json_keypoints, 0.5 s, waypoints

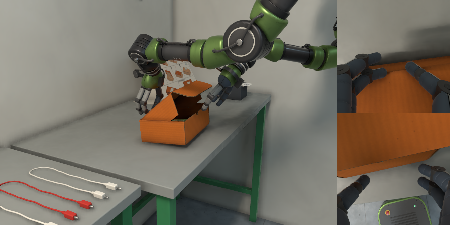R 429 -24 120, 52 -9 -85, -16 -99 0, 77, tips 0 -48 146, 12 47 146, -12 46 147. L 646 25 88, 20 -6 -98, -25 -97 1, 33, tips 0 27 145, 12 -28 147, -12 -18 140. Base. Camera 153 983 387, 38 -88 -28, -92 -40 -1
{"right": {"points": [366.8, -13.8, 221.5, 437.0, 23.5, 119.4, 421.4, -72.2, 119.7], "thumb": [0.0, -47.7, 145.6], "index": [11.5, 46.5, 146.3], "middle": [-11.5, 46.2, 146.7]}, "left": {"points": [622.6, 31.5, 205.7, 639.7, -1.1, 88.4, 652.8, 50.3, 88.1], "thumb": [0.0, 27.5, 145.0], "index": [11.5, -27.8, 146.5], "middle": [-11.5, -17.6, 140.1]}, "base": [0.0, 0.0, 0.000]}

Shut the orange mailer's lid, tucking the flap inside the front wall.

{"right": {"points": [337.5, -4.6, 274.2, 413.6, 27.7, 174.6, 420.0, -66.8, 196.2], "thumb": [0.0, -48.0, 145.8], "middle": [-11.5, 46.6, 147.0]}, "left": {"points": [614.6, 33.1, 177.7, 628.1, -9.3, 61.4, 644.8, 55.7, 59.0], "thumb": [0.0, 29.4, 145.4], "index": [11.5, -27.8, 146.9], "middle": [-11.5, -41.4, 151.2]}, "base": [0.0, 0.1, 0.000]}
